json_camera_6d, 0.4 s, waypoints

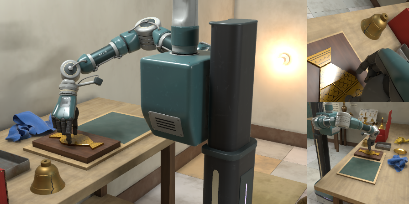R -278 116 1387, 3 91 40, -11 40 -91, 30, tips 16 15 125, 15 78 126, 7 43 74, -10 41 65, -22 39 59. Base. Camera 571, -1 -96 -29
{"arm": {"position": [-0.278, 0.116, 1.387], "rotation": [0.993, 0.017, -0.117, -0.114, 0.405, -0.907], "gripper": 0.030, "thumb": [0.016, 0.015, 0.125], "index": [0.015, 0.078, 0.126], "middle": [0.007, 0.043, 0.074], "ring": [-0.010, 0.041, 0.065], "little": [-0.022, 0.039, 0.059]}, "base": [0.000, 0.000, 0.000]}

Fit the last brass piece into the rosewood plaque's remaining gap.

{"arm": {"position": [-0.246, 0.051, 1.348], "rotation": [0.993, 0.022, -0.115, -0.116, 0.329, -0.937], "gripper": 0.044, "thumb": [0.016, 0.007, 0.125], "index": [0.015, 0.086, 0.126], "middle": [0.007, 0.043, 0.074], "ring": [-0.010, 0.040, 0.066], "little": [-0.021, 0.039, 0.059]}, "base": [0.000, 0.000, 0.000]}
